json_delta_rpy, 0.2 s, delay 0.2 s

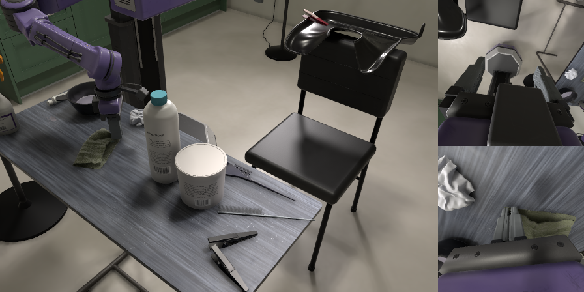R 389 -529 763, 0 0 -100, 71 -71 0, 4. L 529 -17 1046, 0 0 -100, 0 -100 0, 94. Camera 1165 -1053 1430, -48 61 -62, 78 62 1

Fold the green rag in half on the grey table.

{"right": {"grip": 0.26}}
